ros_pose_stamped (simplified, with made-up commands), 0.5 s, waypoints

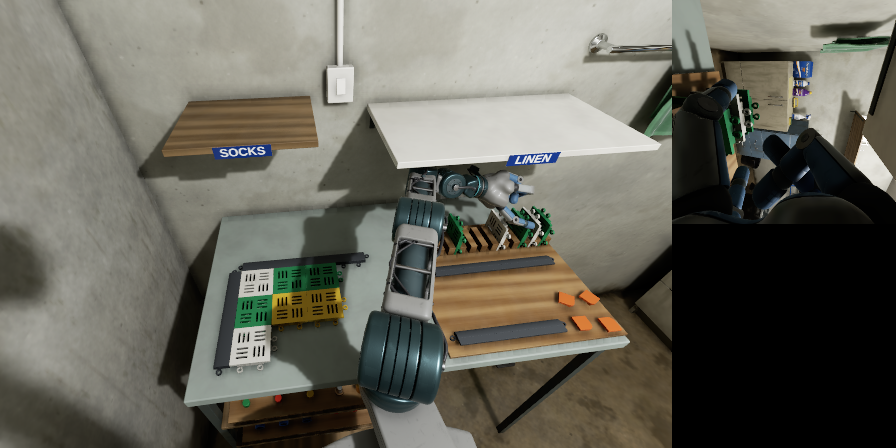R 646 -495 1004, -4 -97 -22, -71 -13 69, 52, tips 0 -87 158, -24 0 96, 0 -17 125, -87 0 158. Base. Camera 23 151 1540, 73 -11 -67, -15 -99 0
pose: {position: {x: 0.6460, y: -0.4950, z: 1.0035}, orientation: {x: 0.717, y: -0.311, z: 0.226, w: 0.582}}
gripper: {position: 0.0518}
thumb: {thumb_x: 0.0000, thumb_y: -0.0873, thumb_z: 0.1579}
index: {index_x: -0.0235, index_y: 0.0000, index_z: 0.0957}
middle: {middle_x: 0.0000, middle_y: -0.0166, middle_z: 0.1252}
ring: {ring_x: -0.0872, ring_y: 0.0000, ring_z: 0.1577}
base: {forward: 0.0000, left: 0.0000, turn_left: 0.000}

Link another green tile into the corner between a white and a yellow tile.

pose: {position: {x: 0.6446, y: -0.5155, z: 0.9678}, orientation: {x: 0.752, y: -0.324, z: 0.211, w: 0.534}}
gripper: {position: 0.0479}
thumb: {thumb_x: 0.0000, thumb_y: -0.0870, thumb_z: 0.1582}
index: {index_x: -0.0232, index_y: 0.0000, index_z: 0.0979}
middle: {middle_x: 0.0000, middle_y: -0.0196, middle_z: 0.1208}
ring: {ring_x: -0.0872, ring_y: 0.0000, ring_z: 0.1576}
